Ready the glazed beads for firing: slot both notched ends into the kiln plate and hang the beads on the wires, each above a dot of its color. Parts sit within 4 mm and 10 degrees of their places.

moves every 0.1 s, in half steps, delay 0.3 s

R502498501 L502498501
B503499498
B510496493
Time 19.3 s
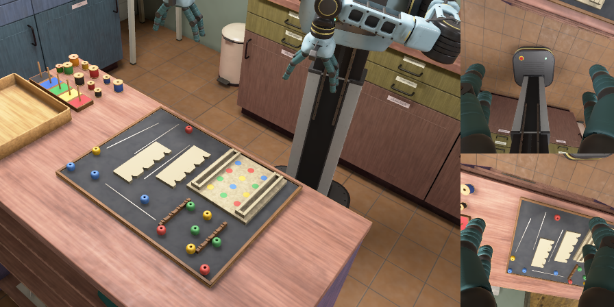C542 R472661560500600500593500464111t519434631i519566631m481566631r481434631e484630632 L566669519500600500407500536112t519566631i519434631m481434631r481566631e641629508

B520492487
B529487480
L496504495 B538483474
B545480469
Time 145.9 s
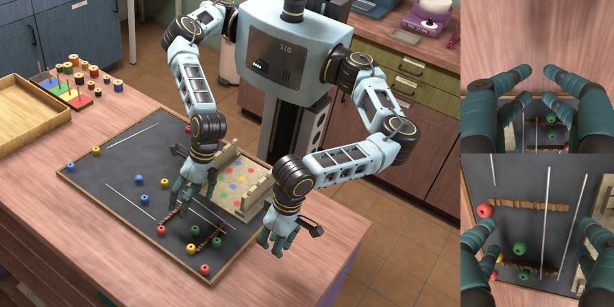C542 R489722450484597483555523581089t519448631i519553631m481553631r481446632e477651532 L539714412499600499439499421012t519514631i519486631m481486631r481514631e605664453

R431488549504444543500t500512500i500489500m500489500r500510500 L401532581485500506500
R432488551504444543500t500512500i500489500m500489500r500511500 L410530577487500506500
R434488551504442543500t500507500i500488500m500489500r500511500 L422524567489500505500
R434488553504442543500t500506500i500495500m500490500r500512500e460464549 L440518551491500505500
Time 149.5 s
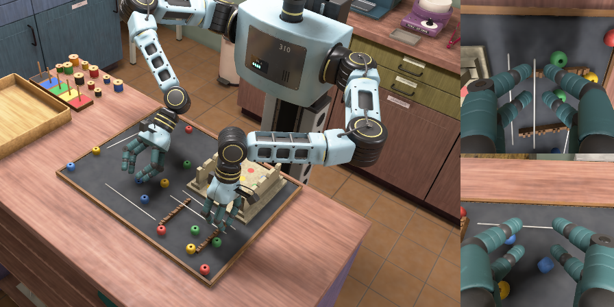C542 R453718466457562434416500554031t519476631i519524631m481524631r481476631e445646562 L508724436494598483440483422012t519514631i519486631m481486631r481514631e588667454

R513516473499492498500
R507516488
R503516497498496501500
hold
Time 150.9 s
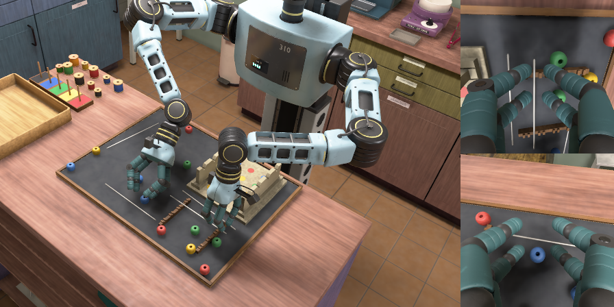C542 R457721456464562430411500546031t519476631i519524631m481524631r481476631e449649555 L508724436493598483440482422012t519514631i519486631m481486631r481514631e588668454

R501532502 L501524502495500504500
R501528504 L501518502
R501520504 L501512502
hold
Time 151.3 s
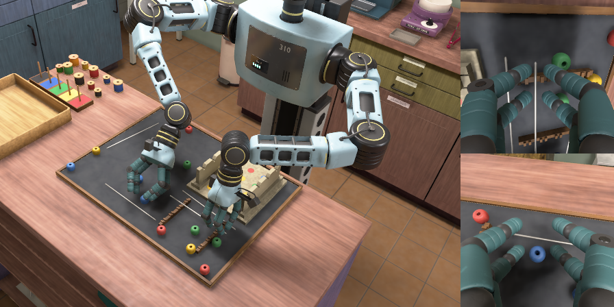C542 R457725456464562430411500546031t519476631i519524631m481524631r481476631e449651554 L508729436489597478440476424012t519514631i519486631m481486631r481514631e590670454

R501504502
hold
hold
hold
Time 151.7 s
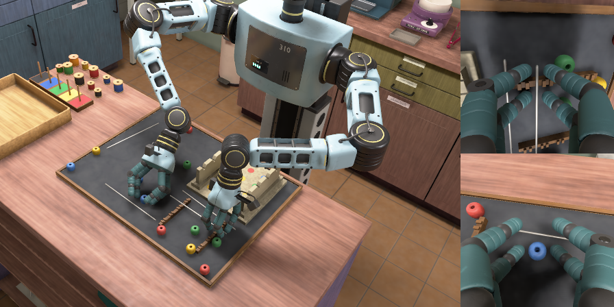C542 R457728456464562430411500546031t519476631i519524631m481524631r481476631e449653553 L508730436489597478440476424012t519514631i519486631m481486631r481514631e590670454

Rt500505500i500495500m500495500r500505500 Lt500495500i500505500m500504500r500495500
hold
Rt500505500m500495500r500505500 Lt500495500i500505500m500505500r500495500
Rt500504500i500496500m500495500r500505500 Lt500495500i500505500m500505500r500495500
Rt500503499i500496499m500496499r500504499 Lt500495500i500505500m500505500r500495500
Rt500504498i500494498m500494498r500506498 Lt500499500i500501500m500501500r500499500
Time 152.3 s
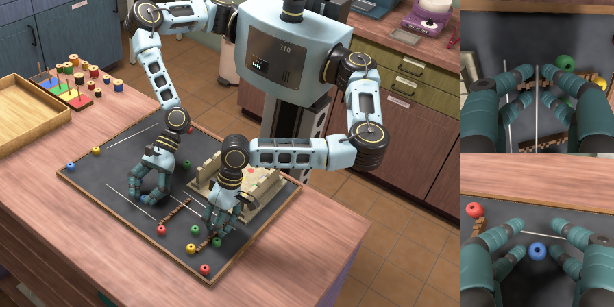C542 R457728456464562430411500546024t519480631i519520631m481520631r481480631e449653553 L508731436489597478440476424004t519510631i519490631m481489631r481510631e590670454

Rt500504499i500494498m500493498r500507498 Lt500497498i500506497m500505497r500494497
Rm500494498 Lt500496497i500508496m500506496r500493496
Lt500496498m500506497
R501494502i500499500 L501496502i500506497r500495497
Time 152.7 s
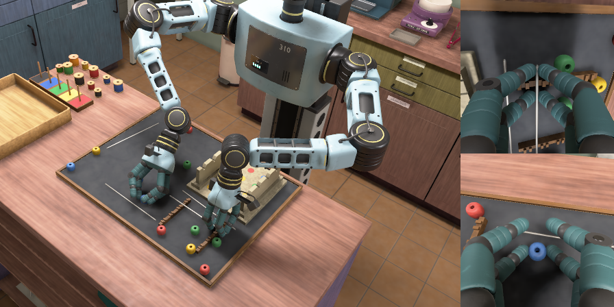C542 R457728456464562430411500546014t519485630i519516630m481517631r481483631e449653553 L508730436489597478440476424001t519508632i519491632m481491632r481508632e590670454

R501488504t500497501i500504502m500499500r500501500 L501492504r500495498
R502478506498502494500i500504502 L503482503
R502472508498506486500m500498501 L504472505502500499500
R503466512495512476500r500502500 L509458508505500496500
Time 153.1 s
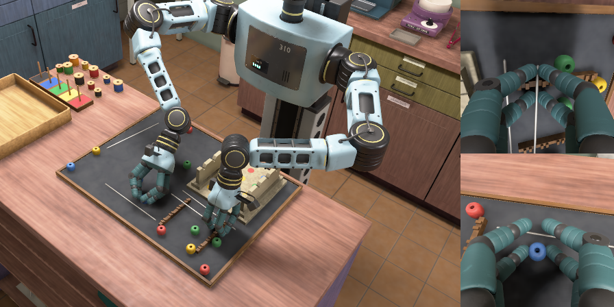C542 R457727456464562430411500546009t519487630i519513629m481517631r481483631e449653554 L508730436489597478440476424000t519508631i519492631m481492631r481507631e590670454

R505464517494516466500m500497500 L512448513508500493500
R504464522491522457500r500503500e480488537 L518434518512500490500
R506466527491526447500m500497499e477492542 L521426521515498487500
R508470529489528441500m500496499e474500547 L525420522517498487500
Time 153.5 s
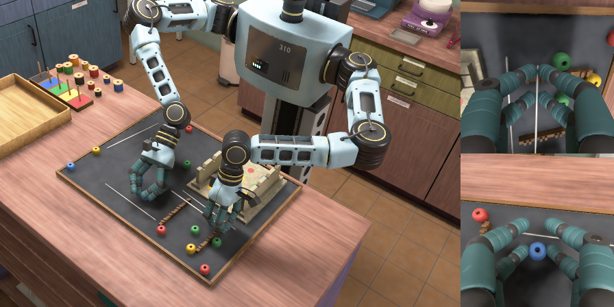C542 R458723457466564431414508550015t519484631i519516631m481518632r481482631e447651557 L509726437490597479440478423000t519508631i519492631m481492631r481507631e591668453

R509472531490530436500r500504499e472504554 L525420522519498486500
R509474531489530434500 L525426522517500487500
R512474532489530434500m500496498 L520438519515500487500
R512474532487530435500r500504498 L517452516510500491500
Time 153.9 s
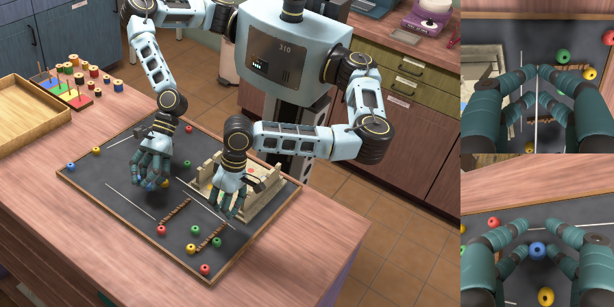C542 R459718462476569431429536560016t519484631i519516631m481518632r481482632e442650565 L512713440497599487439488421000t519508631i519492631m481492631r481507631e590663453

R512476534488530437500r500505498 L512466511508500493500
R514478533488530437500m500495498 L508478506
R516478533490530436500e484522553
R517478530489530434500e487520550
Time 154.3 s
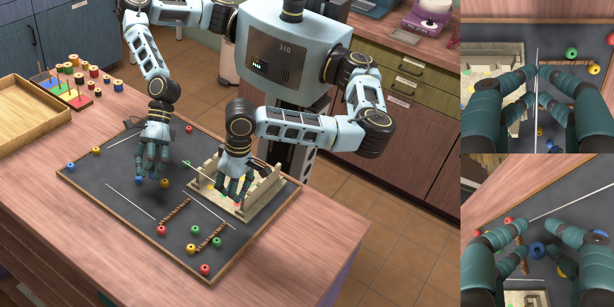C542 R461714466489570430455559567016t519484631i519516631m481517631r481482632e439652572 L515704443502600495439497421000t519508631i519492631m481492630r481507631e590660454

R519480530490530436500r500505498e489520549
R522484527488528439500e492524544
R525486520489526443500
R526490511490522451500m500494498r500506498
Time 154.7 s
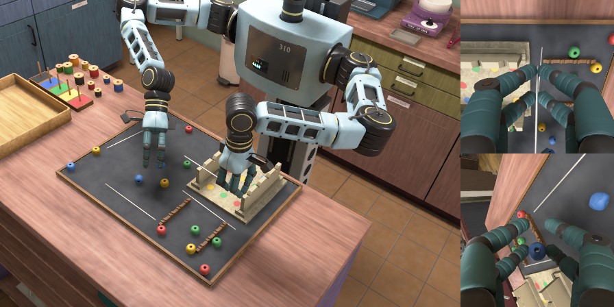C542 R464710472504567425498575566016t519484631i519516631m481517631r481483631e436657584 L516702443504600497439500421000t519508631i519492631m481492630r481507631e589659454

R526492505492518459500
R523496500493514471500
R518498497496508480500
R512500497
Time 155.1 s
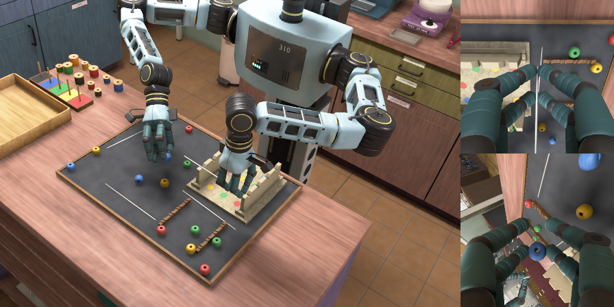C542 R468707475512559420532574560016t519484631i519516631m481517631r481483631e435661589 L516702443504600497439500421000t519508631i519492631m481492630r481507631e589659454

R508500498499502496500m500493498
hold
Rr500507498
hold
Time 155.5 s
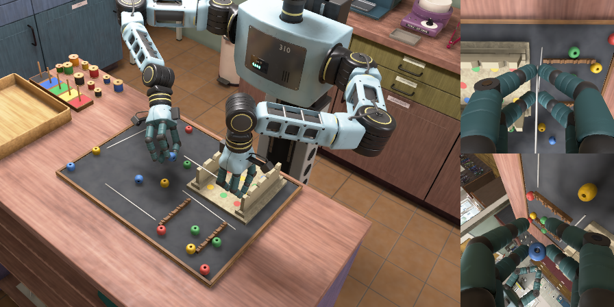C542 R470707474515556418543571556016t519484631i519516631m481517631r481483631e435663589 L516702443504600497439500421000t519508631i519492631m481492630r481507631e589659454

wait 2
Rm500492498
L502500501
hold
Rr500508498
hold
